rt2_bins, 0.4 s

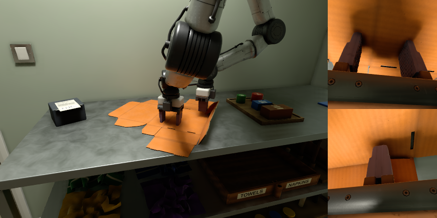R 105 -132 34, 0 0 -100, -16 -99 0, 0. L 231 -19 15, 0 0 -100, -99 16 0, 60. Base. Camera 91 676 347, 22 -90 -37, -97 -24 0

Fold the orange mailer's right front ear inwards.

0 153 113 171 128 128 127 184 128 128 128 128 128 128 92 128 128 128
